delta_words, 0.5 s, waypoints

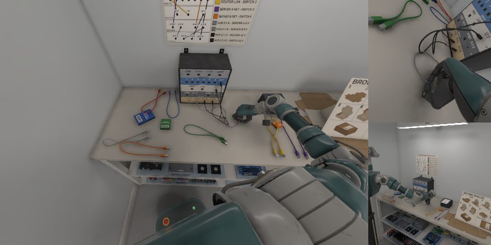R 328 635 459, 4 100 9, -91 0 41, 0, tips 21 36 107, 19 55 108, 7 45 63, -10 43 56, -22 42 51. Base. Camera 634, 0 82 58, 100 0 0

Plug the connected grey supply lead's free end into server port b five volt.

R right 2 up 1 near 1t500511494i502490494m500500501r500499500l500500500 B500500500
